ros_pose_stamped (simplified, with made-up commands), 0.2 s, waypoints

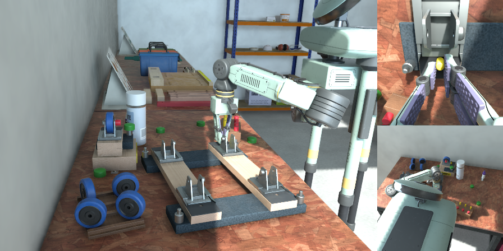R 565 49 78, 0 0 -100, 98 17 0, 12. Base. Camera 865 1224 513, -14 -94 -31, -99 14 3
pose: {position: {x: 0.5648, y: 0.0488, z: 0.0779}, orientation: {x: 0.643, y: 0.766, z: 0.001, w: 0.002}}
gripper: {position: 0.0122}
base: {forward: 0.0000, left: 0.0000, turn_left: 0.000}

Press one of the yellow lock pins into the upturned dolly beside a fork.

pose: {position: {x: 0.5638, y: 0.0491, z: 0.0789}, orientation: {x: 0.641, y: 0.768, z: 0.002, w: 0.001}}
gripper: {position: 0.0194}
base: {forward: -0.0005, left: -0.0003, turn_left: 0.000}
